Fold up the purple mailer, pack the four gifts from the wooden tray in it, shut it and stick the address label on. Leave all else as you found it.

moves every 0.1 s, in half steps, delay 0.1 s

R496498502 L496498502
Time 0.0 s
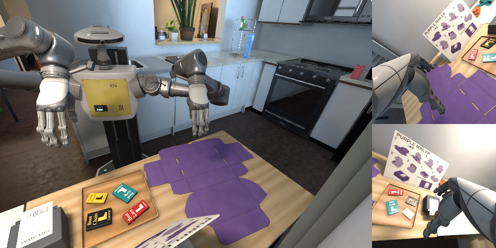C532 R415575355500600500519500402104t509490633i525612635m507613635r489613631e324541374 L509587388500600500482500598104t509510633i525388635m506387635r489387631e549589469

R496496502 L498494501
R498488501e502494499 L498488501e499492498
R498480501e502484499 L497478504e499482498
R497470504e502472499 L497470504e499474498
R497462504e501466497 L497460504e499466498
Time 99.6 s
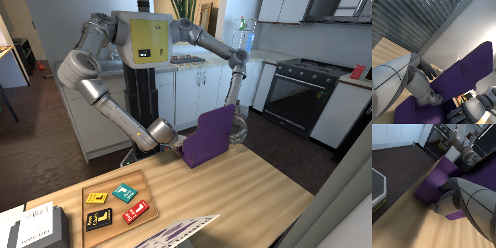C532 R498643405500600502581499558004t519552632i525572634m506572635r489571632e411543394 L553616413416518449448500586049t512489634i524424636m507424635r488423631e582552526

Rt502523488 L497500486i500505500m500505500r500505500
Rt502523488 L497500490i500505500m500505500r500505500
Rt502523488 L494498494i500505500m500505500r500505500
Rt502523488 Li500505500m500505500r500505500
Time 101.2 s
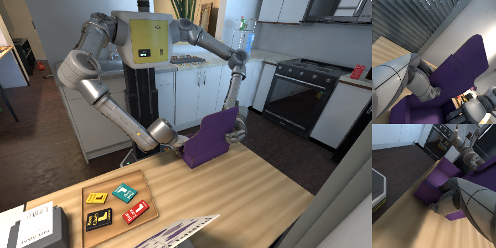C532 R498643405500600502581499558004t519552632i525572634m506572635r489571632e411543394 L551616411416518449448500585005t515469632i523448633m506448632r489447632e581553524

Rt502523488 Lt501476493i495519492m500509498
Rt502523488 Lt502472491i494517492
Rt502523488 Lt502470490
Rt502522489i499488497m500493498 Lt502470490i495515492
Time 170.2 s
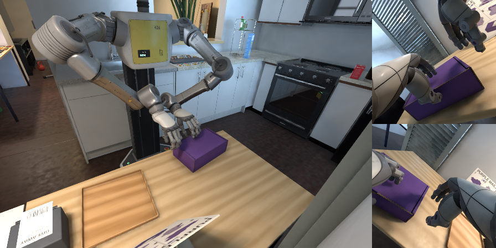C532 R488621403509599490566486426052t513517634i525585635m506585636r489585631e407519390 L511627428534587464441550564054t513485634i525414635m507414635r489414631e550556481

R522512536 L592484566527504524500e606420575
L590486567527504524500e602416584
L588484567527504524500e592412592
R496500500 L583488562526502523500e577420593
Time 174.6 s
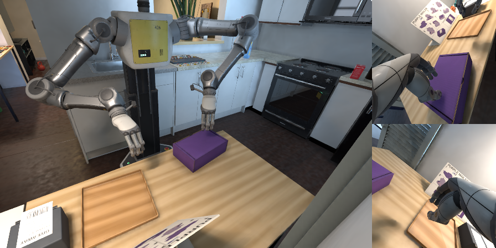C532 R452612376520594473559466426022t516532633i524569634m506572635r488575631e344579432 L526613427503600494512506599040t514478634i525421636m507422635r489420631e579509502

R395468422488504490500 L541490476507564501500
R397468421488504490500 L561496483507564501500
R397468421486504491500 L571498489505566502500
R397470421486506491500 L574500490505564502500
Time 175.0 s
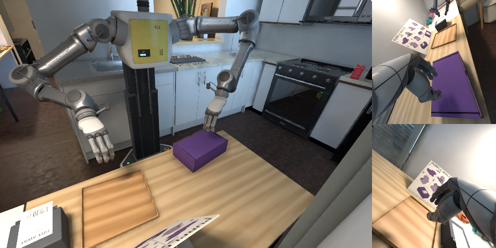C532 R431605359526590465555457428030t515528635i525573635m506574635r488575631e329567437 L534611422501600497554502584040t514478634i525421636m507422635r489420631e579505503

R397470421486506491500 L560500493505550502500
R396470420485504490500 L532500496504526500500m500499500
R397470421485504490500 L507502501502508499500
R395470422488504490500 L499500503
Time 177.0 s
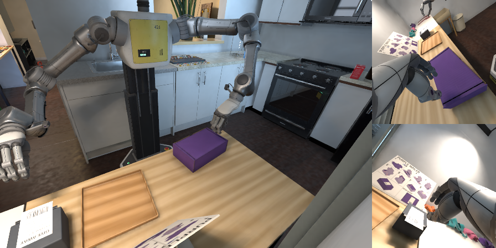C532 R382604337537574444540433438030t515528635i525573635m506574635r488575631e321575460 L544611421500600500576500565041t514478634i525421636m507421635r489420631e579508502

R500498504
hold
R501504502497500499500
R504536495483500489500
R509574491466500479500
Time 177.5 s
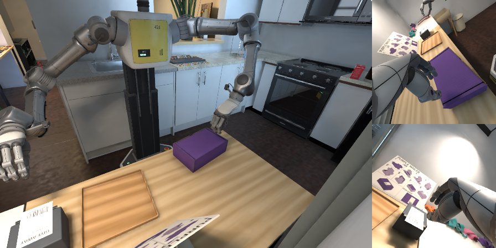C532 R382604337537574443540432438030t515528635i525573635m506574635r488575631e321576461 L544611421500600500576500565041t514478634i525421636m507421635r489420631e579508502

R512600489456502473500
R516600487456502473500e659608488
R518584488469502480500
R518562486484502488500
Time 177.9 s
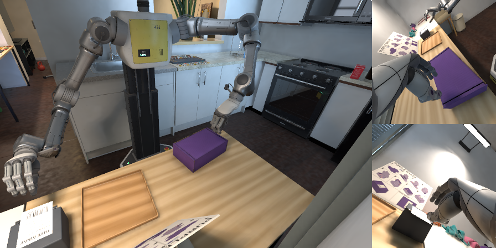C532 R384620334547550427527413458030t515528635i525573635m506574635r488575631e347599463 L544611421500600500576500565041t514478634i525421636m507421635r489420631e579508502

R513534482
R513518482
R514506479
R513502482
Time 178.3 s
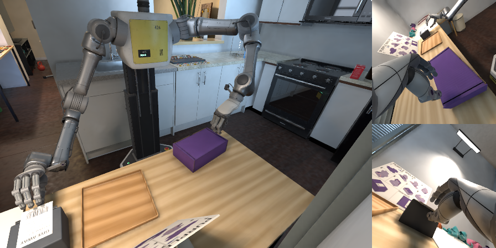C532 R387630330549542423522409465030t515528635i525573635m506574635r488575631e358603456 L544611421500600500576500565041t514478634i525421636m507421635r489420631e579508502

R510498488
hold
hold
hold
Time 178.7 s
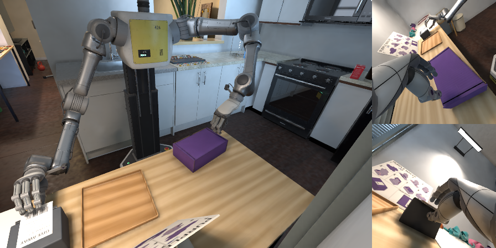C532 R389630327549542424522409464030t515528635i525573635m506574635r488575631e360602453 L544611421500600500576500565041t514478634i525421636m507421635r489420631e579508502

hold
R501498502
R500498500
hold
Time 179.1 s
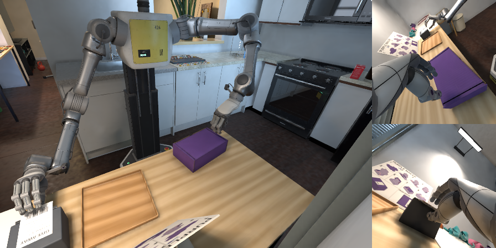C532 R389630327549542424522409464030t515528635i525573635m506574635r488575631e360602453 L544611421500600500576500565041t514478634i525421636m507421635r489420631e579508502

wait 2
R499498503t501505500i500497500m500496500r500497500
Rt501506500i500495500m500495500r500496500
Rt501506500m500495500r500496500
Rt501506500i500495500m500495500r500496500
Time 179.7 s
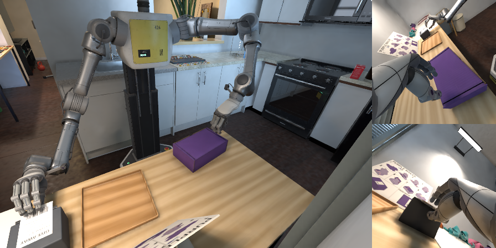C532 R389631327549542424522409464023t515531635i525571635m506571635r488572631e360602452 L544611421500600500576500565041t514478634i525421636m507421635r489420631e579508502

Rt501505500i500495500m500495500r500496500
Rt501505500i500495500m500495500r500496500
Rt501505500i500495500m500495500r500496500
Rt501505500i500495500m500495500r500496500
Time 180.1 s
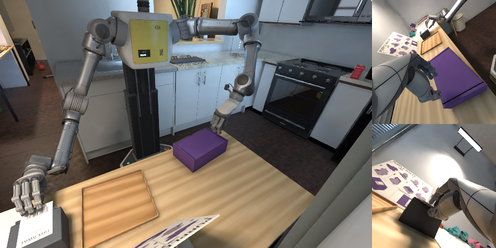C532 R389631327549542424522409464011t516538635i525564635m506565635r488567631e360602452 L544611421500600500576500565041t514478634i525421636m507421635r489420631e579508502

Rt501505500i500495500m500495500r500496500
Rt501505500i500499500m500499500r500496500
Rt500503499i500498499m500499499r500494500
Rt501507497i499495498m500497498r500493500
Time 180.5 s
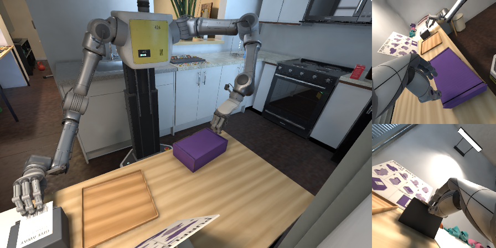C532 R389630327549542424522409464002t517543635i525561636m506561636r488562631e360602452 L544611421500600500576500565041t514478634i525421636m507421635r489420631e579508502

Rt501511495i499491497m500495498
Rt501512495m500495498r500498499
Rt501511496i499491497m500495498r501497499
Rt501511496i498492497
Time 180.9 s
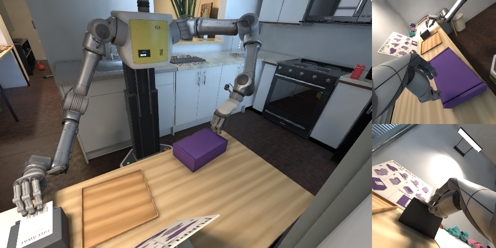C532 R389630327549542423522409464000t518545634i525560635m507560635r488558632e360602452 L544611421500600500576500565041t514478634i525421636m507421635r489420631e579508502

Rt500511496r500498499e493494495
Rt500511496r500497499e476486493
R499498503t500511496e461478491
Rt500511496r500498499e453472489
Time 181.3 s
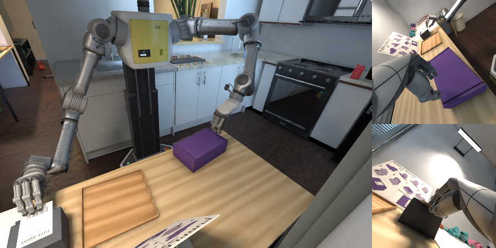C532 R389630327549542423522409465000t518545634i525559635m507560635r489558631e358601452 L544611421500600500576500565041t514478634i525421636m507421635r489420631e579508502

Rt500511496r500497499e453468484
Rt500511496e455464479
Rt500511496e457460475
R499500503501500502500t500511496e460456472
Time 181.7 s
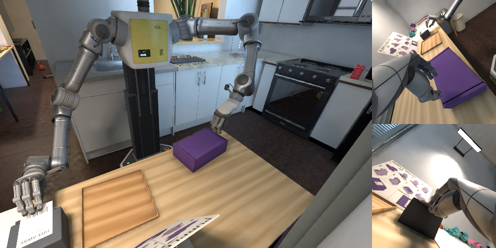C532 R389630326549541423522409465000t518545634i525559635m507560635r489558631e349595450 L544611421500600500576500565041t514478634i525421636m507421635r489420631e579508502

Rt500511496e462454466
Rt500511496e466450462
Rt500511496e472446456
R499490503t500511496e476450463
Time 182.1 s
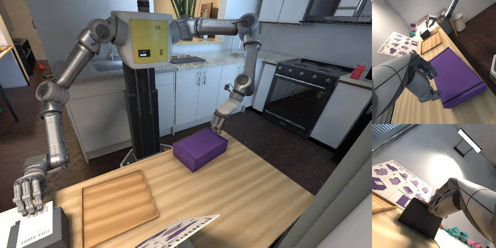C532 R389630327549541423522409465000t518545634i525559635m507560635r489558631e341586444 L544611421500600500576500565041t514478634i525421636m507421635r489420631e579508502

R499474503t500511496e475464484
R499456503t500511496e470472500
R499440503t500510496r500496498e467472506
R500428504t500509497r500499500e464468508
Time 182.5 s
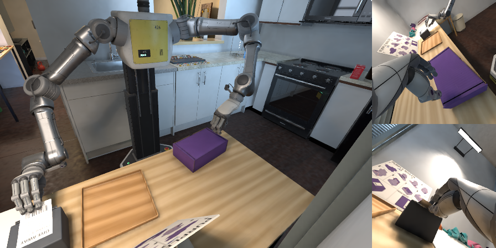C532 R389627326548542423523409464000t518546633i524559635m507559635r489556631e335578440 L544611421500600500576500565041t514478634i525421636m507421635r489420631e579508502

R502420504t500509497e465464507
R516428514t499509497
R543446529500498500500t499509497r500499500
R571468548t499509497
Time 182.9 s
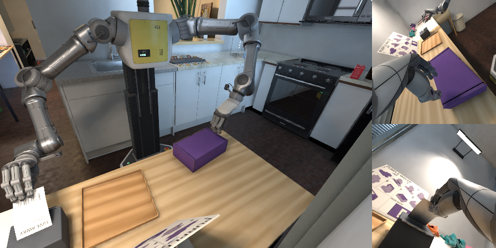C532 R390612327548542423523409464000t518546633i524559635m507559635r489555631e327571443 L544611421500600500576500565041t514478634i525421636m507421635r489420631e579508502

R589480561500496500500t499509496e504532532
R598488570501496502500t499509496e511538533
R599490572501496502500t499509496e517542532
R601490571500496500500t499509497e523544526
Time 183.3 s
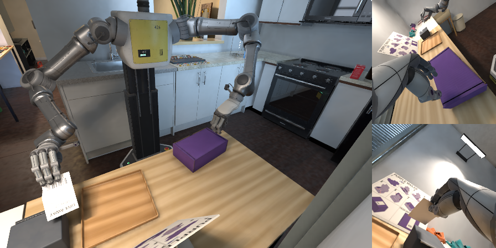C532 R406608338549543425524410464000t518546633i524558635m507559635r489554631e326576450 L544611421500600500576500565041t514478634i525421636m507421635r489420631e579508502

R601490571500496500500t499509497e525536516
R601490571503494501500t499509497
R600490569t499509497
R601492571501494502500t499509497
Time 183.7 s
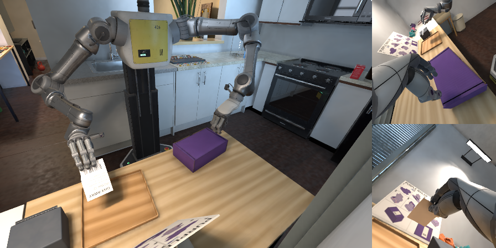C532 R427607352551544426525410464000t518546633i524558635m507559635r489554631e331583455 L544611421500600500576500565041t514478634i525421636m507421635r489420631e579508502

R601490571501494502500t499509497
R601490571t499509497
R600490569503496501500t499509497
R600492569503496501500t498509497
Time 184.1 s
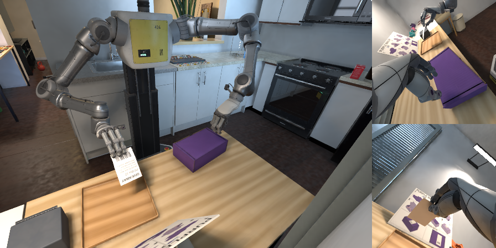C532 R447605366552545427527411464000t518546633i524558635m507559635r489554631e337588452 L544611421500600500576500565041t514478634i525421636m507421635r489420631e579508502

R598490570501494502500t498509497
R598490570501494502500t498509496
R598490570503496501500t498509496m499496498e570538492
R598494570503496501500t498509496e579542499
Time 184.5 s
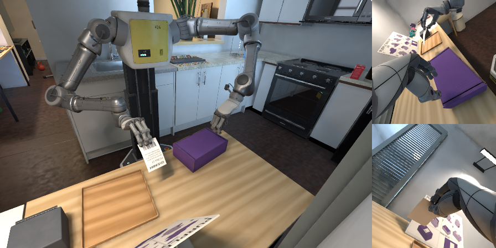C532 R468604380553546429528411463000t518546634i524558635m507559635r489554631e348594449 L544611421500600500576500565041t514478634i525421636m507421635r489420631e579508502

R598500573t498509497e582542506
R597504575501496502500t498509497e583540510
R595508576501494502500t498509497e585538518
R593510577t498509497
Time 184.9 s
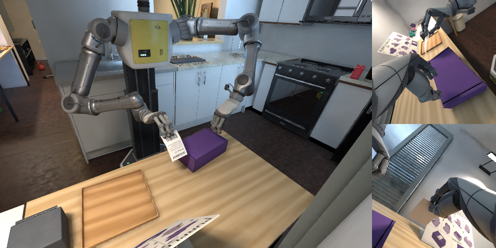C532 R488604395554548431530412463000t518546633i524558635m506559635r489554631e364603451 L544611421500600500576500565041t514478634i525421636m507421635r489420631e579508502

R592510575503496501500t498509497
R592512575503496501500t498509497
R594512574503496501500t497509497
R573508561t497509497
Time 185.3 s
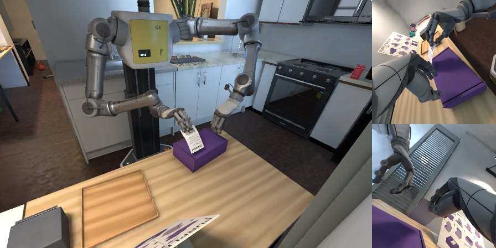C532 R508607410555549433531413462000t518546634i524558635m506559635r489554631e382610457 L544611421500600500576500565041t514478634i525421636m507421635r489420631e579508502

R536502533501498502500t497509497m500497499
Rt497509497
R495498498t497509497
Rt497509496m500496498
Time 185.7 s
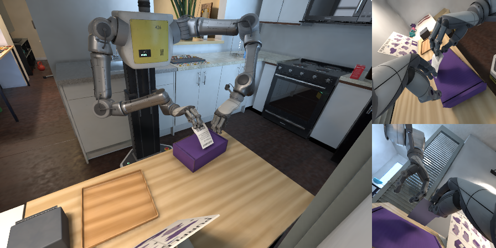C532 R518608418556550434533413462000t518546634i524558635m506559635r489554631e391612460 L544611421500600500576500565041t514478634i525421636m507421635r489420631e579508502

Rt497509496
Rt497509496
Rt496509497
Rt496509497
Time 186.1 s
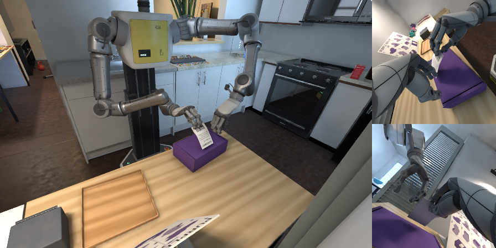C532 R518608418556550434533413462000t518546633i524558635m506559635r489554631e391612460 L544611421500600500576500565041t514478634i525421636m507421635r489420631e579508502

R496498500t496509497
R495500498t496509497
Rt496509497
Rt496509497
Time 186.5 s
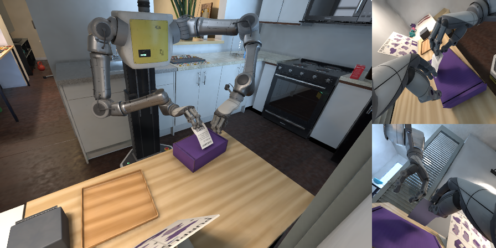C532 R517608417556550434533413462000t518546634i524558635m506559635r489554631e391612460 L544611421500600500576500565041t514478634i525421636m507421635r489420631e579508502

Rt496509497
R498500501t496509497 L494500497
R496516502t496509497 L472514477
R495536503t496509497 L447526456
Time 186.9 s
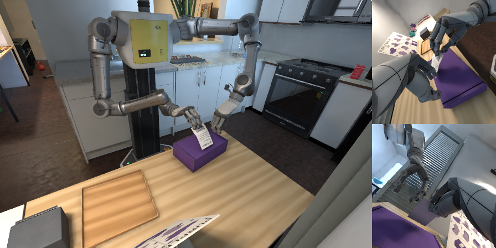C532 R517608417556550434533413462000t518546634i524558635m506559635r489554631e391611460 L543612420500600500576500565041t514478634i525421636m507421635r489420631e579508502

R491548505t495509496 L432534445
R487548509t495509496 L436532448
R485544515t495509496 L442532459
R485538519t495509497m500496499 L450530470
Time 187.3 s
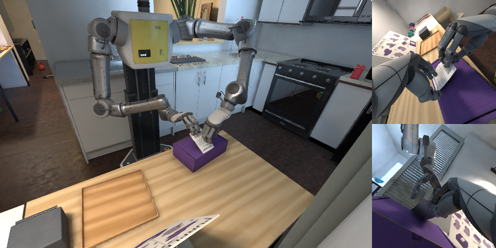C532 R516618418556550434533413462000t518546633i524558635m506559635r489554631e389612464 L531619410500600501576499565041t514478634i525421636m507421635r489420631e572514491

R486532516t495509497 L468532487
R489524513t495509497 L485534501
R495512507t495510496 L494532506
Rt495510496 L497526504
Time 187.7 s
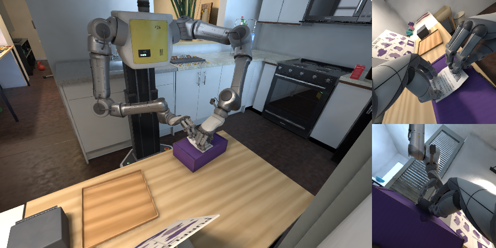C532 R513624421556550434533413462000t518546634i524558635m507559635r489554631e387613467 L526626407500600500576500565041t514478634i525421636m507421635r489420631e567521486

R499498503t495510496 L499522503
Rt495510496 L500528504t500499500
Rt495510496 L500528504t500497500i500501500
Rt495510496 Lt500492499i499503500m500501500
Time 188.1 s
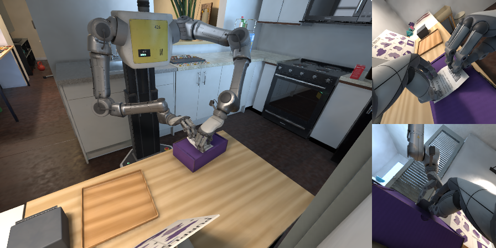C532 R513624421556550434533413462000t518546634i524558635m507559636r489554631e387613467 L525627407500600500576500565041t514479634i525422635m507422635r489420631e567523486

Rt495510496 Lt501488499i499505500m500502500
Rt495510496 Lt501487498
Rt495510496 Lt501488498
Rt495510496 Lt501489498
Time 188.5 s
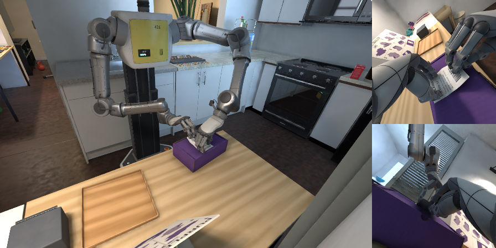C532 R513624421556550434533413462000t518546634i524558635m507559636r489554631e387613467 L525627407500600500576500565037t514477634i524424635m507423634r489420631e567523485

Rt495510496 Lt500495500i500502500
Rt495510497 Lt499500501i500500501m500498501
Rt495510497i500493498 Lt499502501i500499501
Rt495510496 Lt499503501i500499501
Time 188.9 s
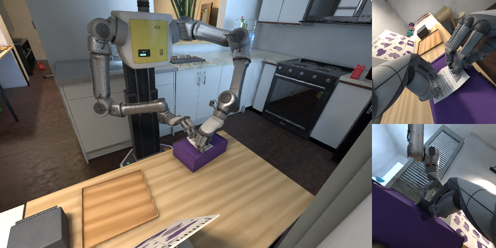C532 R513624421556550434533413462000t518546634i524558635m507559636r489554631e387613467 L525627407499600499576501565030t515470633i524425635m507424634r489420631e567524486

Rt496507497i499495498m500497498 Lt499504501i501498501m500498501
Rt499503499i499498499m500499499 Lt499505501
Rt500499500i499501500m500501500
R500496500r500501500 Li500497501m500497501
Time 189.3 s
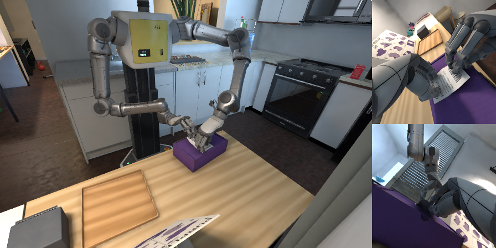C532 R513624421556550434533413462000t518545634i525558635m507559635r489554631e387613467 L525627407499600499576501565030t515470633i524425635m507424634r489420631e567524486

R500496500t500499500i500501500m500501500r500502500 Lt499506501
R498496501t500499500i500502500m500502500
R497496504t500497500i500504500m500504500r500504500
R496498505t499493500i500507500m500506500r500509500
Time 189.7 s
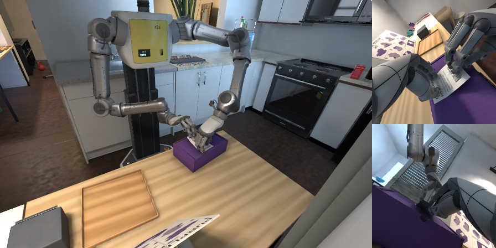C532 R513624422556550434533413462002t517543634i525560635m507561635r489556631e387613467 L525627407499600499576501565030t515471632i524425634m507424634r489420631e567524486

R492498506t499492499i500505500r500509500
R491498509t499493499r500507501
R488498511
R488498516
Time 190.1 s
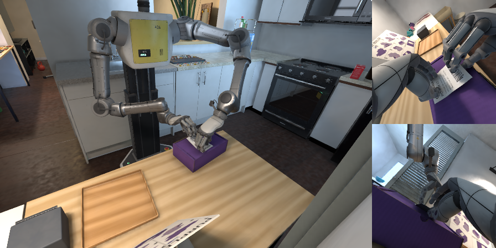C532 R513624422556550434533413462017t516533634i525566635m507566635r489566631e387613468 L525627407499600499576501565030t515471632i524425635m507424634r489420631e567524486

R486498516 L503524505
R485498519t500500499
R485496519t500501499
R485496519 Li500497501
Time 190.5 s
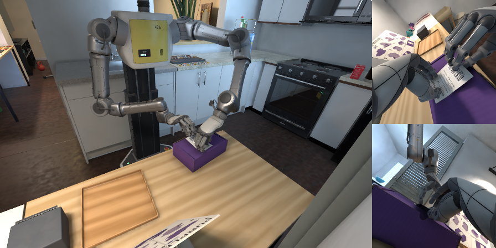C532 R511624423556550434532413463017t516533634i525566635m507566635r489566631e385613469 L525627407499600500576501565032t515472633i525425635m507424634r489420631e567524486

R487496518t500502500
R488496516
Rt500502499
Rt500502499
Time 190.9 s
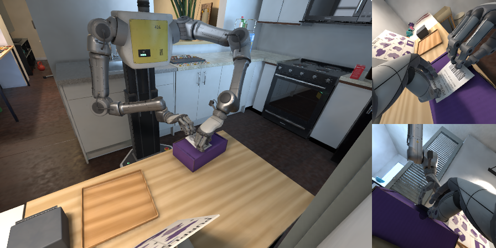C532 R510623425556549434532413463016t516534635i525566635m507566635r489566631e384614470 L524627407499600500576501565033t515473633i525424635m507424634r489420631e567524486

hold
hold
Rt500500501
hold
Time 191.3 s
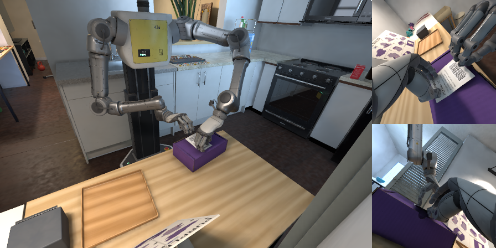C532 R509623426556550434533413462014t516536634i525566635m507566635r489566631e383614471 L525627407500600499576501565033t515473633i525424635m507423634r489420631e567524486

hold
R502502499
R504502495
hold
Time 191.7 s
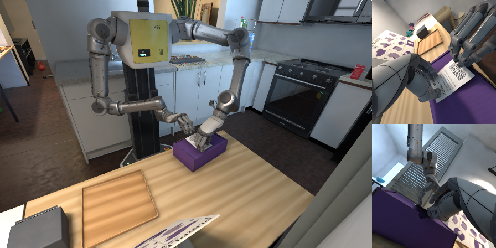C532 R509623426556550434533413462015t516535635i525566635m507566635r489566631e383614470 L525627407500600499576501565033t515473633i525424635m507423634r489420631e567524485

hold
R500502500
hold
R499500503t500498500i500502500m500502500r500502500
